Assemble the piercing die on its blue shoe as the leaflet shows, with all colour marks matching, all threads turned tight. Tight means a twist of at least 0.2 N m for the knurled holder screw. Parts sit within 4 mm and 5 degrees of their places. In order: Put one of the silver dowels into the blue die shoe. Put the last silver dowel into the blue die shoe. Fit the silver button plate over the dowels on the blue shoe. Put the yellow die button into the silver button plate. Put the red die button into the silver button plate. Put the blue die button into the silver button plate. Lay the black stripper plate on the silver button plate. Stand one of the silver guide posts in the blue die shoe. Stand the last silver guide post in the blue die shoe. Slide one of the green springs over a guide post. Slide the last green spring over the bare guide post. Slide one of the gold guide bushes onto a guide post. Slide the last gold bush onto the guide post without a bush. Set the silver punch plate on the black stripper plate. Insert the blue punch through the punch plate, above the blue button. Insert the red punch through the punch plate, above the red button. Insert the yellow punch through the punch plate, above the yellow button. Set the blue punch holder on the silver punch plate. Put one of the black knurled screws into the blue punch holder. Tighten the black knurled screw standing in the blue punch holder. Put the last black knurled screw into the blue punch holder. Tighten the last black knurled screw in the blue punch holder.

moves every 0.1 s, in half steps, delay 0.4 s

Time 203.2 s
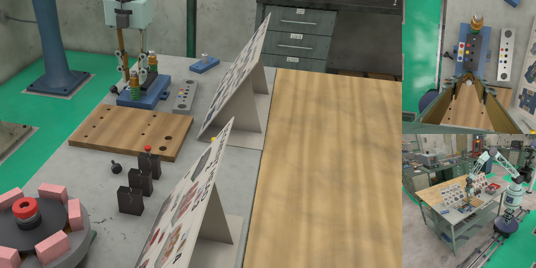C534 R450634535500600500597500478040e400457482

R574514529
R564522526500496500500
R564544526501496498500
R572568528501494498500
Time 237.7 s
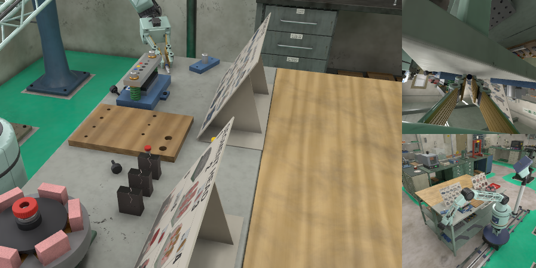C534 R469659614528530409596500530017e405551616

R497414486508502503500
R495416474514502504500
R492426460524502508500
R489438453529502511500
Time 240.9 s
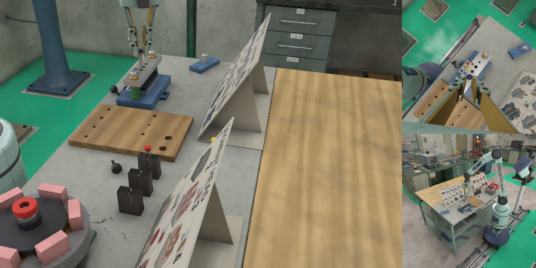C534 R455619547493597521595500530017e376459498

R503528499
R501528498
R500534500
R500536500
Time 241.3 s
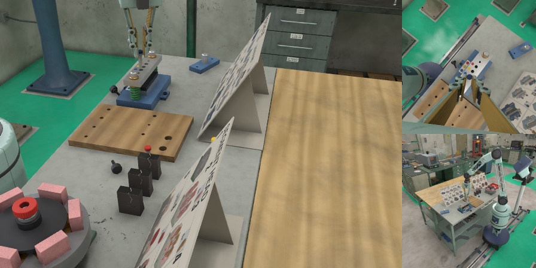C534 R455620547493598521595500530017e377460499

R500534500
R500526500
R500514500
hold
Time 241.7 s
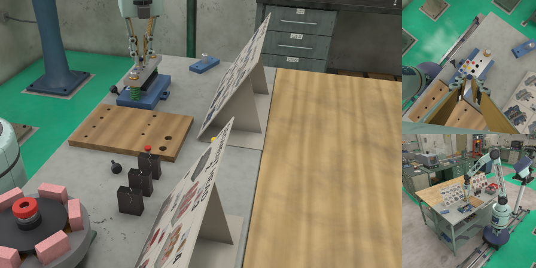C534 R455627547493597521595501530017e381461500

hold
R500500500500500500513
hold
hold
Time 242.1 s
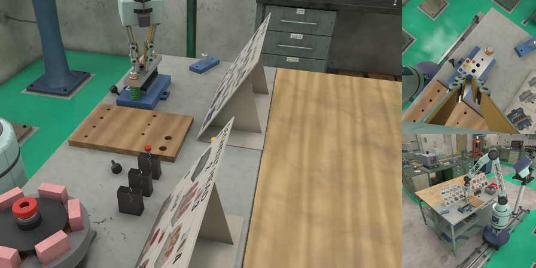C534 R455631547493597521595500530017e385462502

hold
hold
hold
R500476500
R502452497500500500506
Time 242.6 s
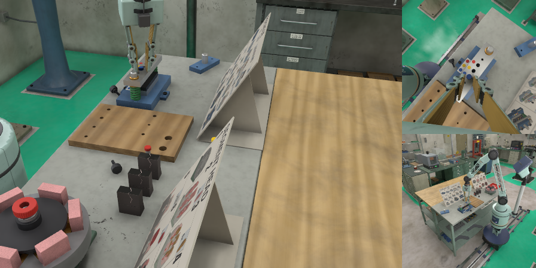C534 R455631547493597521595500530030e385462502

R502440482498502499500
R506452464
R511474434496504500500
R516494406494506499500
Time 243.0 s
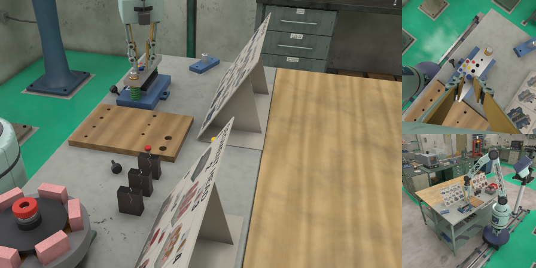C534 R455628547493597521595500530030e384462501

R517510393491506499500
R518518388489506498500
R518524391488506497500
R517524390487506499500
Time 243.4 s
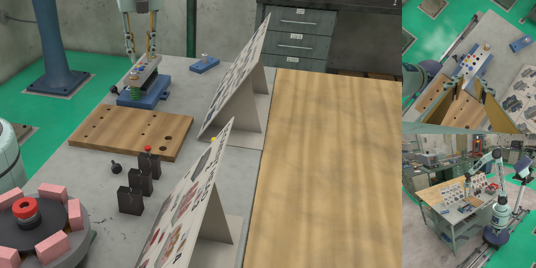C534 R457620537495598520596500527036e376459496

R517524390487506499500
R518524388485506498500
R517524390485506498500
R517526390485506498500
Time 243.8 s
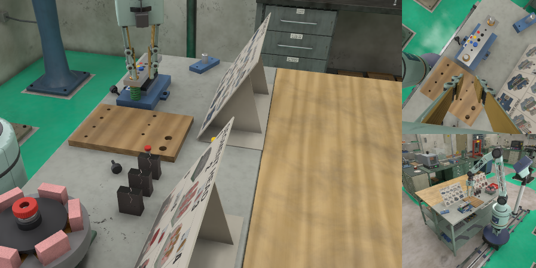C534 R461624511497599516597500523036e378459488

R517526390485506498500
R515524392485506498500
R518524396485506498500
R515522404487506499500
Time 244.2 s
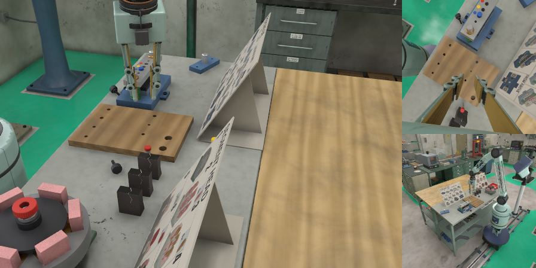C534 R464628491498599511598500519036e381460484

R512518425488506500500
R508518446489504498500
R506522468
R501524484
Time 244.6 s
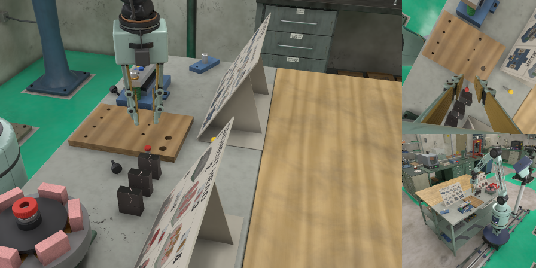C534 R467633469499600505599500515036e387462477

R503518495
hold
hold
R501516498
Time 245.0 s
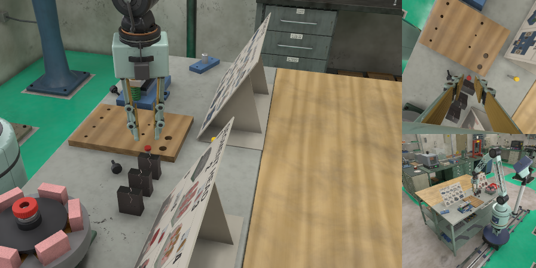C534 R469637458500600502599500512036e392464473

R501534498
R501538498
R498524499
R500512500
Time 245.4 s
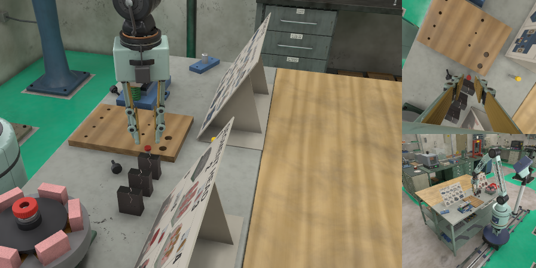C534 R469639458500600500599500513036e393465473

hold
hold
R500498500500500500464
hold
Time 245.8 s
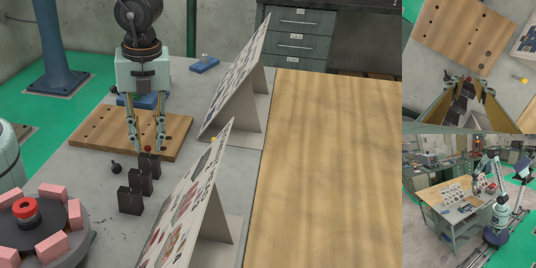C534 R469645458500600500599500513036e399467471

hold
hold
hold
hold
hold
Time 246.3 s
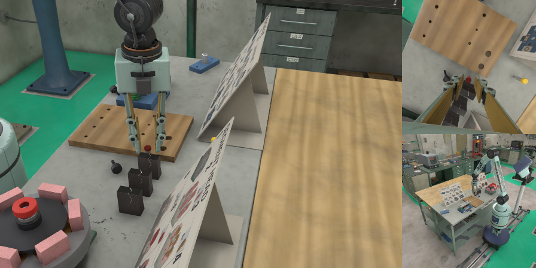C534 R469645458500600500599500513036e399467471

hold
R500478500
R500452500
R499430506
R498428515
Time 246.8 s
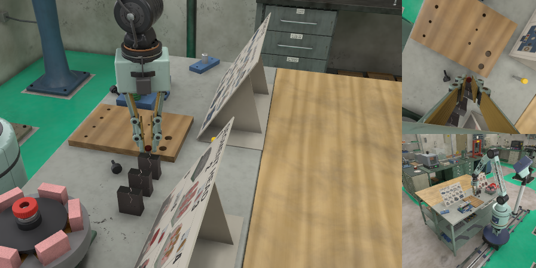C534 R469646458500600500599500513016e399467471

R494438543
R492456570
R490470592
R488476603
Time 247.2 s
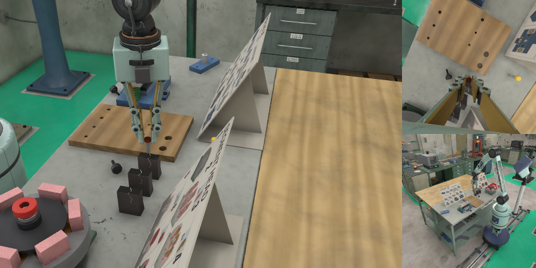C534 R469637458501600500599499512016e392464473

R487476608
R486476606
R487478605
R487478608506500501500
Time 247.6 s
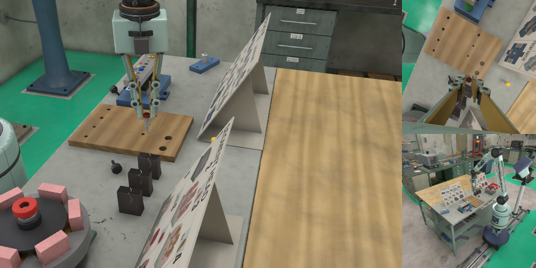C534 R467626474500600498599500512016e380460482

R486476606
R486476606
R487478605
R488478606
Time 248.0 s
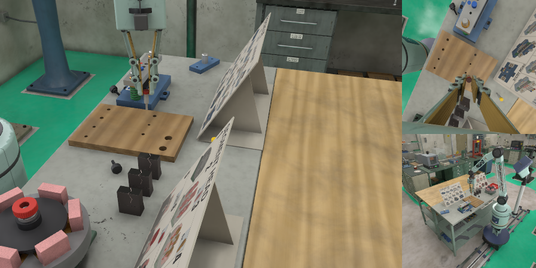C534 R465621493501600497599500512016e376459487

R487478608
R487482608
R487488608
R487492608
